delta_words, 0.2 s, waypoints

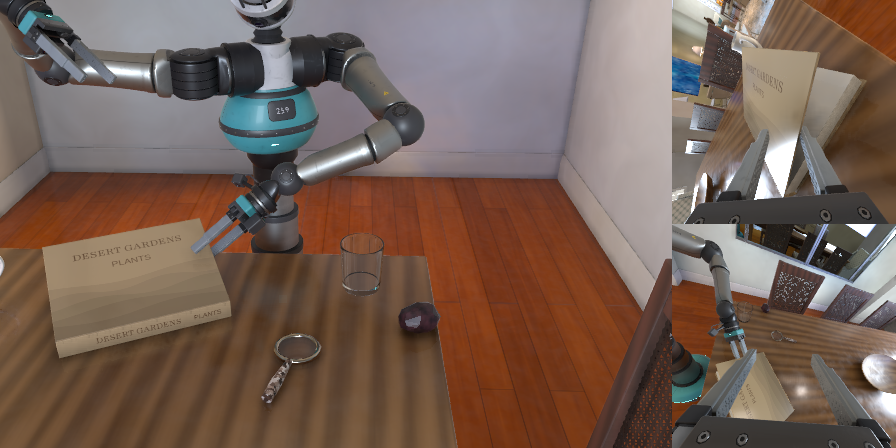R -420 298 1118, 72 60 -35, -22 -29 -93, 80. L -273 671 1149, -75 55 -37, 24 74 62, 43. Camera 1611, 0 47 88, 100 0 0

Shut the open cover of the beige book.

R right 0 L left 2 down 16 away 7 tipnear 12 cw 11 tipright 7 close 1
